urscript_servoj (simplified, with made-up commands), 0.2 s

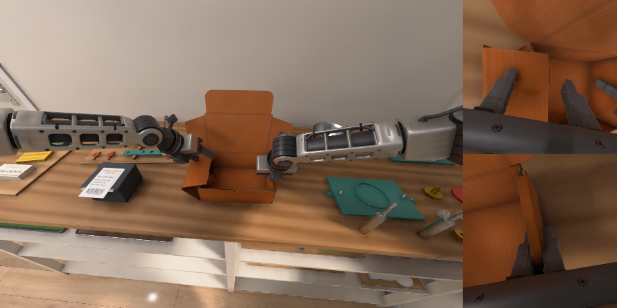R joints 90 32 -116 100 57 -60 84, 508 -133 40, 43 -2 -90, -3 -100 1, 9. L joints 94 42 -114 99 83 -29 52, 531 96 103, 41 -49 -77, -24 -87 43, 57. Torso joints 485. Base. Head 0 42. Camera 120 1 485, 74 0 -67, 0 -100 0
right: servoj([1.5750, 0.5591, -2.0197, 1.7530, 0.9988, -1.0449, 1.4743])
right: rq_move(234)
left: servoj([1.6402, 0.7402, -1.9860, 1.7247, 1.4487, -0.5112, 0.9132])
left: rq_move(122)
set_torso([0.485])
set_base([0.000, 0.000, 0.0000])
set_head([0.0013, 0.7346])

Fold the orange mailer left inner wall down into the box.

right: servoj([1.5689, 0.5544, -2.0180, 1.7420, 1.0106, -1.0247, 1.4547])
right: rq_move(238)
left: servoj([1.6171, 0.6083, -2.0062, 1.7373, 1.1868, -0.7240, 1.2627])
left: rq_move(129)
set_torso([0.482])
